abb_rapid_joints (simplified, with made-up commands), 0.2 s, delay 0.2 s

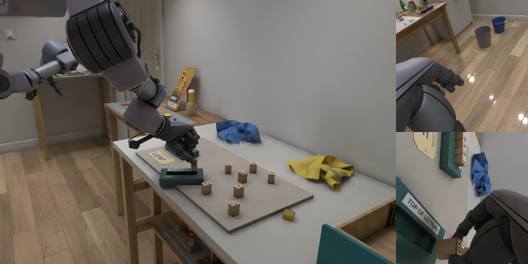R joints -52 40 123 144 44 -148, 206 -423 80, 17 -64 -75, 97 25 1, 8, tips 14 28 124, 21 58 126, 5 44 63, -12 42 56, -28 39 51. L joints -12 -10 115 -48 -99 111, 319 349 175, 29 9 -95, 44 -90 5, 96, tips 15 12 123, 26 -105 124, 5 -106 125, -16 -106 122, -40 -102 103. Torso joints 660. Base. Camera -553 -830 458, 84 44 -32, 46 -89 0
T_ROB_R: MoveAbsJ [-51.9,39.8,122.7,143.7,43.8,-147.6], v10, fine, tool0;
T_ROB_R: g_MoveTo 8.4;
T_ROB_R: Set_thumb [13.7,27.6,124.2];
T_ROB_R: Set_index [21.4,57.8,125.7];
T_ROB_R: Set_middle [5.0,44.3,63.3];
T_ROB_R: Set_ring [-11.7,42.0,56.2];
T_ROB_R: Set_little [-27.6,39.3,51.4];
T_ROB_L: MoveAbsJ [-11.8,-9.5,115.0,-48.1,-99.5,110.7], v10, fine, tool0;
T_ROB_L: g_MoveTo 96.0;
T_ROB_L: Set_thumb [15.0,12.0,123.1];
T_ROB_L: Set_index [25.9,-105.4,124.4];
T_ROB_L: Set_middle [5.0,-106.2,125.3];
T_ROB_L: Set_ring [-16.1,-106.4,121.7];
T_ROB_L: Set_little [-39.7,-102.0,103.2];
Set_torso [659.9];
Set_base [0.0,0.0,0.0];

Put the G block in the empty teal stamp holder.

T_ROB_R: MoveAbsJ [-52.9,40.9,122.6,144.0,41.9,-147.8], v30, fine, tool0;
T_ROB_R: g_MoveTo 0.0;
T_ROB_R: Set_thumb [18.6,48.0,118.0];
T_ROB_R: Set_index [19.4,38.3,117.5];
T_ROB_R: Set_middle [5.0,45.1,62.8];
T_ROB_R: Set_ring [-11.6,42.3,55.7];
T_ROB_R: Set_little [-27.3,39.3,51.3];
Set_base [0.0,0.1,0.0];
